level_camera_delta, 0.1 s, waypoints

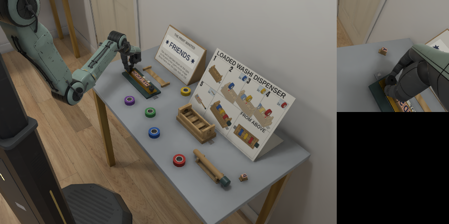R -193 950 1348, -1 100 0, 41 0 91, 11, tips 19 35 149, 20 77 150, 8 52 89, -13 48 79. Base. Camera 996, 1 69 73, 100 -1 0

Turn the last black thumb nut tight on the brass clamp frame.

R500500500500524499489t503525491i505475490m500499496r500500496 B501500500
